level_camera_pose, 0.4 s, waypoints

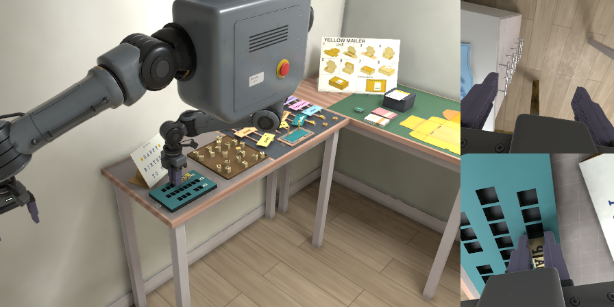R -207 946 1325, 0 100 0, -70 0 71, 19. L -586 792 895, 0 100 0, 71 0 71, 94. Base. Camera 977, 0 53 85, 100 0 0
R448736581500600500430500571019 L354698474500600500571500571094 B500500500

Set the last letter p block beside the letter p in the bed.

R448735581500600499430500571029 B499500500
